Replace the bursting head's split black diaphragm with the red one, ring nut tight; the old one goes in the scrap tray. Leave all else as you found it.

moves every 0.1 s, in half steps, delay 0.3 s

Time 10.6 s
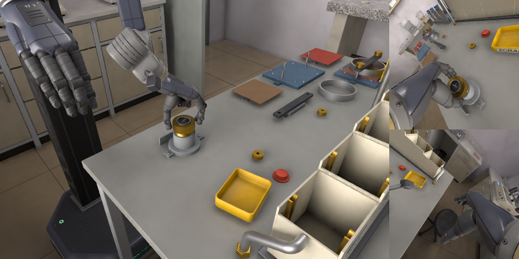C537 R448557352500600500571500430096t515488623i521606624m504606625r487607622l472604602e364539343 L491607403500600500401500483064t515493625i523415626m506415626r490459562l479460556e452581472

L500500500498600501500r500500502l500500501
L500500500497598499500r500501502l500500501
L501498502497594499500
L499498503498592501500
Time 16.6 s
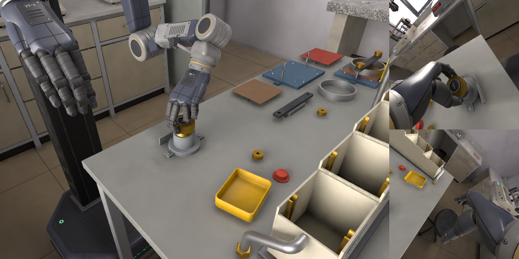C537 R448557352500600500571500430096t515488623i521606624m504606625r487607622l472604602e364539343 L491607402500600500540500592053t514487624i524419625m506419625r490460565l479461558e455581477

L499498503500402500500l501499498
L501498502500406500500r500500497l501499498
L501498502501408497500
L499498503502406499500m500513497r499500497l500500498
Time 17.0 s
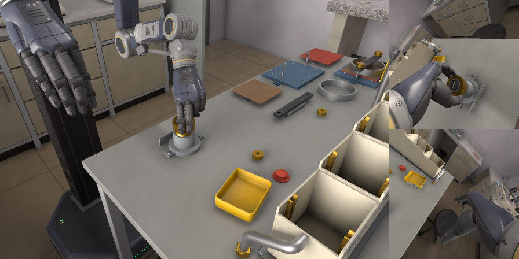C537 R448557352500600500571500430096t515488623i521606624m504606625r487607622l472604602e364539343 L491607403500600500473500596052t515486624i524419625m506419625r491460562l479461556e445583486

L499500503500402500500
L501500502500398500500r499499498l500500498
L501498504500394500500
L501498504500394500500
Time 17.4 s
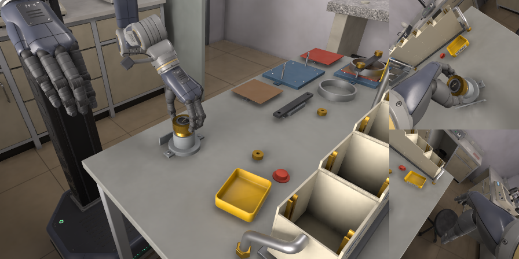C537 R448557352500600500571500430096t515488623i521606624m504606625r487607622l472604602e364539343 L491607402500600500417499556052t515486624i524419625m506419625r490460559l479460554e444583488

L501498504500394500500t502478496r500499499l500499499
L500498504500402500500t501484498i499508499m500508498
L499498503501444502500t500495500i500502500m500502500l501500500
L500498504501486502500t500501500i500499500m500499500r500501501l500501501
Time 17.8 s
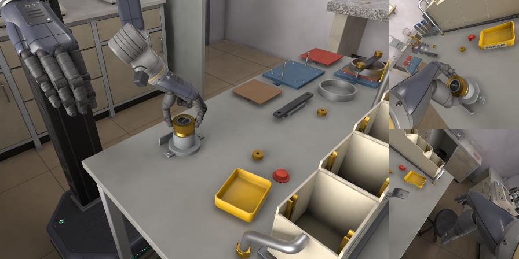C537 R448557352500600500571500430096t515488623i521606624m504606625r487607622l472604602e364539343 L491607402500600500405500470052t516487624i524420625m506420625r490459557l479459552e453580469

L500498504500502500500t500502500i500497500m500498500
Lt500502500i500496500m500496500
Lt500502500i500496500m500496500
Lt500502500i500498500
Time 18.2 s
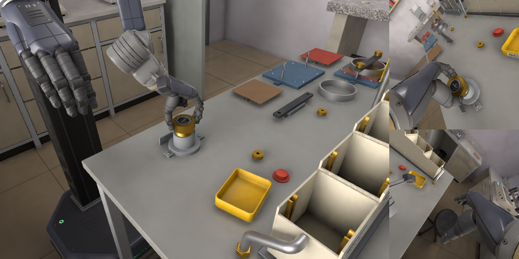C537 R448557352500600500571500430096t515488623i521606624m504606625r487607622l472604602e364539343 L491607403500600500415500448056t516489624i525418625m506419625r490460558l478460552e454578462

Lm500499500r500500502l501500501
Li499500500r500500504l501502503
L499500503500528500500r500501504
L499500503500572500500t499500500l500501504
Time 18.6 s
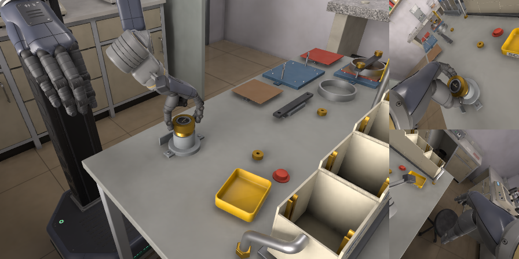C537 R448557352500600500571500430096t515488623i521606624m504606625r487607622l472604602e364539343 L491607403500600500414500448061t516491624i525415625m506415625r490460558l478460553e454578462

L500498504498598501500r500500502
L500498504498604501500r500500502l500499503
L499498503500604500500r500500502l501500502
L498500501500602500500r500500502
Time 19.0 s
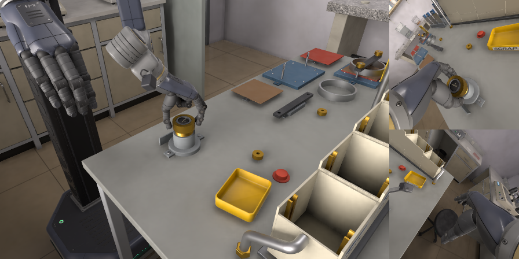C537 R448557352500600500571500430096t515488623i521606624m504606625r487607622l472604602e364539343 L491607402500600500400500491062t515492624i524415625m506415625r490461562l478461557e452582474

L500500500498600501500l500500501
L501498502498596501500r500499501
L501498502497592499500r500499501
L501500502497594499500
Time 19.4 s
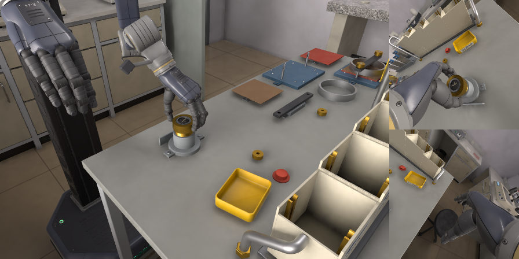C537 R448556352500600500571500430096t515488623i521606624m504606625r487607622l472604602e364539343 L491607403499600501417499556062t515492624i524415625m506415625r490461565l479461559e446583486

L501500502498596501500
L501498502500600500500
L499498503500604500500
L499498503500606500500
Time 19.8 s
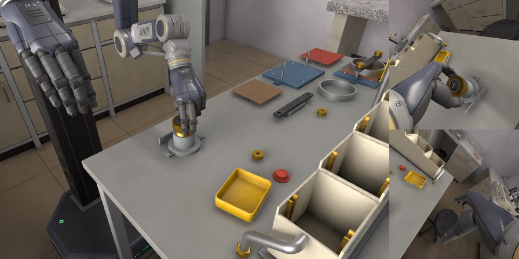C537 R448556352500600500571500430096t515488623i521606624m504606625r487607622l472604602e364539343 L491607403500600500475500597062t515492624i524415625m506415625r490460566l478461559e443583487

L499498503498600501500t500496500i500504500m500504500
L499498503498568501500t500495500i500505500m500505500
L499498503500530500500t500495500i500505500m500505500
L499500503502506499500t500495500i500499500m500500499
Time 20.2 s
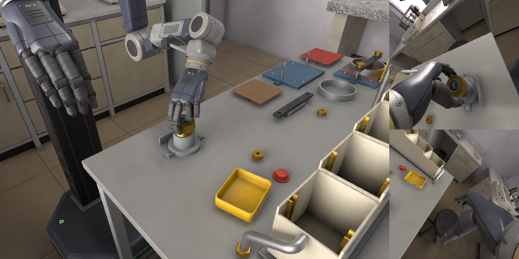C537 R449557352500600500571500430096t515488623i521606624m504606625r487607622l472604602e364539343 L491607403500600500557500582060t515491624i524416625m506416625r490460566l478461559e460580474

L499500503500486500500i500502500m500502499
L499500503500446500500t501488499i499506500m500507499r500500498l501500498
L499500503500410500500t502480497i499511499m500511498r500500497
L499500503500396500500t503479497i499511499m500511498l501499497
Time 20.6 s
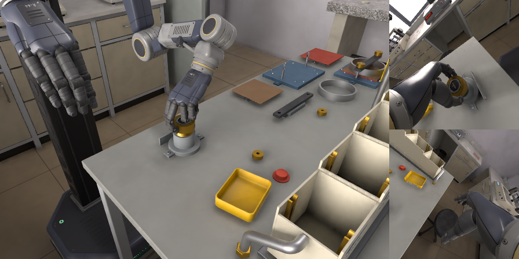C537 R448557352500600500571500430096t515488623i521606624m504606625r487607622l472604602e364539343 L491607402500600500566500575055t515488624i524417625m506418625r490460566l478461559e462579472

L499500503500396500500t503478496i499513498m500512497r500500497
L499498503500400500500m500512498r500500497l501500497
L499498503499404498500l500500498
L499500503499406498500r500500497l500500498
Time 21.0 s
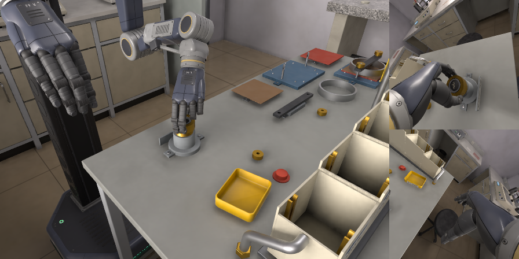C537 R448556352500600500571500430096t515488623i521606624m504606625r487607622l472604602e364539343 L491607403500600500497500600052t514486624i524419625m506419625r490460563l479460557e447583483

L499498503500406500500l500500498
L499498503502406499500
L498500501502402499500r500499498l500499498
L501500502500398500500
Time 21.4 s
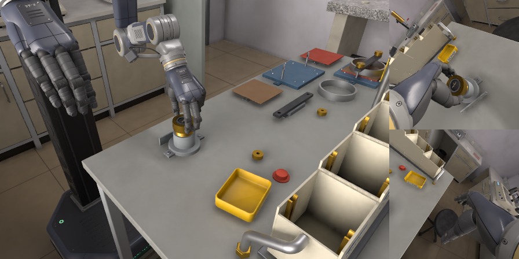C537 R448557352500600500571500430096t515488623i521606624m504606625r487607622l472604602e364539343 L491607403499600500432500573052t515486624i525419625m507419625r490460559l479460554e443583489

L501498502500394500500
L501498502500392500500i498512499r499499499l500499499
L501498502500392500500
L499498503500412500500t500486499i499507500m500507499r500499499e510478417
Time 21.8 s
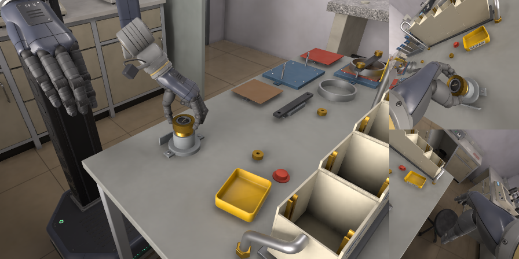C537 R448557352500600500571500430096t515488623i521606624m504606625r487607622l472604602e364539343 L491607403500600500400500506052t516486624i525419625m507420625r491459557l479459552e450582477

L499498503500456500500t500497500i500501500m500501500r501500500l500501500
Lt501501500i500498500m500498500r501501501
Lt501502500i500497500m500498500
Lt501503500i500496500m500496500
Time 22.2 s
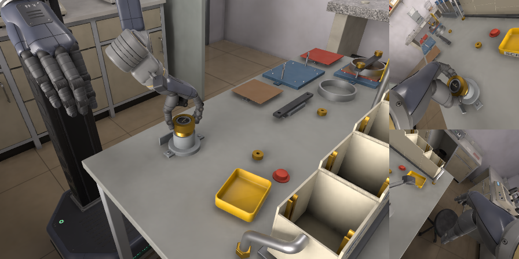C537 R448557352500600500571500430096t515488623i521606624m504606625r487607622l472604602e364539343 L491607402500600500414500449052t515487624i524419626m507419625r490458557l478459551e453579463

L501500504500502500500t500503500
Li500499500m500498500
Lr499500503l500500503
L499500503500516500500r499501504l501501503
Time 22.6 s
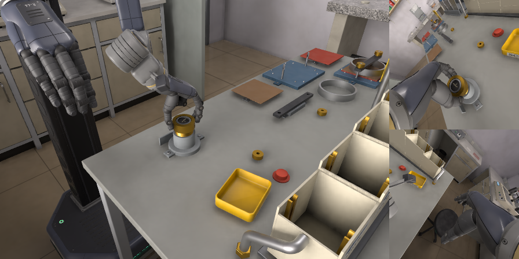C537 R448556352500600500571500430096t515488623i521606624m504606625r487607622l472604602e364539343 L491607403500600500415500448059t516490624i525416626m507416626r491459558l478460552e453578462

L499500503500558500500i499500500l501501506
L501500502499592503500r500502503
L500498504498604501500t499500500r500500502l500500504
L499498503500604500500r500500502l500500502
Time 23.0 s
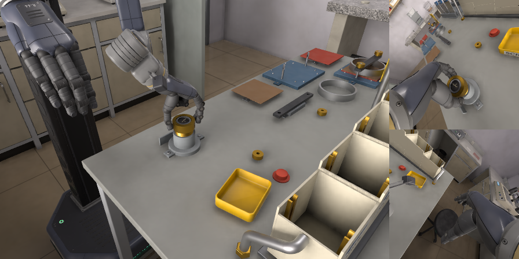C537 R448557352500600500571500430096t515488623i521606624m504606625r487607622l472604602e364539343 L491607402500600500409500458062t516492624i525415626m507415626r490460561l478460554e453579463

L498498501500604500500r500500502
L500500500497600499500r500500502
L501500502497596499500l500500501
L499498503498594501500r500499501
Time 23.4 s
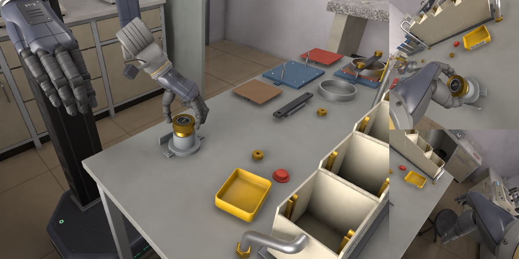C537 R448556353500600500571500430096t515488623i521606624m504606625r487607622l472604602e364539343 L491607403499600501406499534062t515492624i524415626m507415626r490461564l479461559e448583481

L501498502498594501500r500499501
L501498502497594499500
L499500503500598500500
L499500503500604500500
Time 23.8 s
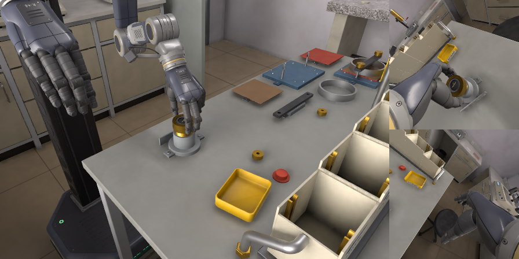C537 R448557352500600500571500430096t515488623i521606624m504606625r487607622l472604602e364539343 L491607403499600501453499588062t515492624i524415626m507415626r490460565l478461560e443583488

L500498500498608501500
L501498502498606501500t500498500i500501500m500502500
L499498503500578500500t500495500i500504500m500505500
L499498503500540500500
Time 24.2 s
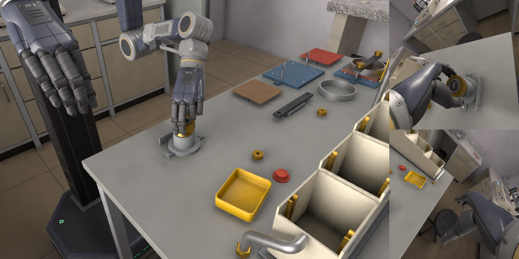C537 R448557352500600500571500430096t515488623i521606624m504606625r487607622l472604602e364539343 L491607402500600500536500593062t515492624i524415626m507415626r490460566l478461560e454582477

L499498503500510500500t500495500i500504500m500505500
L497498503500492500500t500499500i500500499m500501500
L497500503500460500500t500491500i500504500m500505499r500500499l501500499
L499500503500420500500t502483498i499508499m500509498r500500497l501500497
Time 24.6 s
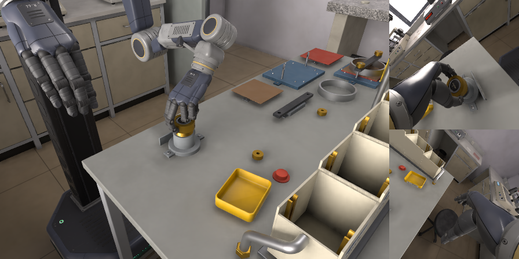C537 R449557352500600500571500430096t515488623i521606624m504606625r487607622l472604602e364539343 L491607402500600500568500573055t515488624i524418626m507418626r490460566l478461560e462579471

L499500503500398500500t503477496i499510499m499511497
L499500503500394500500i499510499m499511497r500500497
L499500503500398500500t503478496i499512499m499513497r500500497l500500497
L499498503499402498500
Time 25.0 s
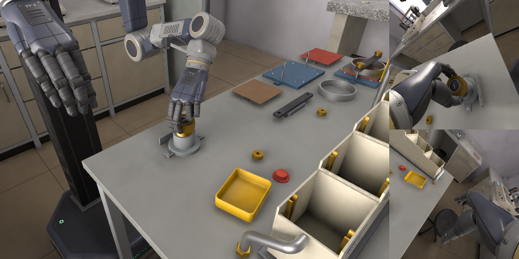C537 R448557352500600500571500430096t515488623i521606624m504606625r487607622l472604602e364539343 L491607403500600500532500595053t514487624i524419625m507419626r490460564l479461558e455581476

L499498503501406497500r500500497
L501500502502408499500r500500497l501499498
L501500502500406500500
L499498503500402500500t501479496r500499498l500499498
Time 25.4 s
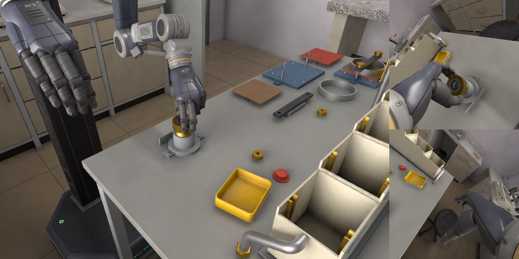C537 R448557352500600500571500430096t515488623i521606624m504606625r487607622l472604602e364539343 L491607403500600500450500587052t515486624i524419625m506419625r490460560l479461555e442583488

L499500503500398500500
L501500502500396500500
L501498502500394500500t500478496r499499499l500499498
L501498504502392499500
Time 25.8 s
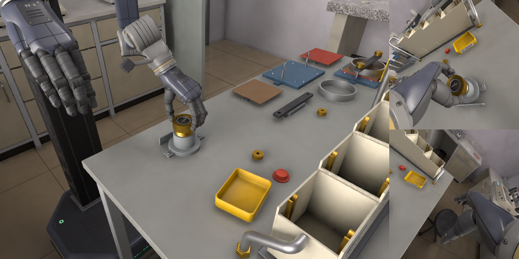C537 R448557352500600500571500430096t515488623i521606624m504606625r487607622l472604602e364539343 L491607402499600500408499540052t516486624i524419625m506419625r491460558l479460553e445583486

L500498504502400499500t500483498i499508499m500509498r500499499l500500499
L500498504500440500500t500494500i500503500m500503500r501500500l500501501
L500498504501484502500t500501500i500499500m500499500r501501501
Lt501502500i500497500m500498500r500501501
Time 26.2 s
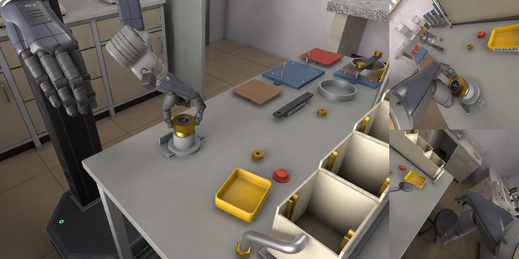C537 R448557352500600500571500430096t515488623i521606624m504606625r487607622l472604602e364539343 L491607402501600500411501455052t515487624i524420625m506420625r490459557l478459551e453579464

Lt501503500i500496500m500497500
Li500496500m500496500
Lt500502500i500498500m500497500
Lr500500502l500500502
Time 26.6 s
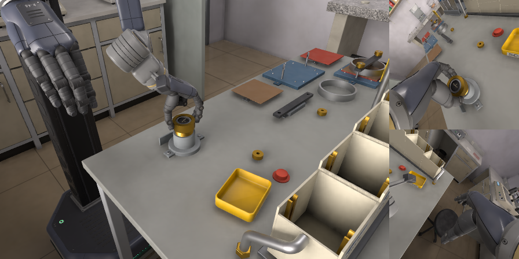C537 R448556352500600500571500430096t515488623i521606624m504606625r487607622l472604602e364539343 L491606403500600501414500448057t516490624i524417625m506418625r491459558l478460552e454578462

Lt499501500r500502503
L501500502497524499500t499500500r500500505l501501505
L501500502498568501500r500500504
L500500504500596500500r500500503l500500503
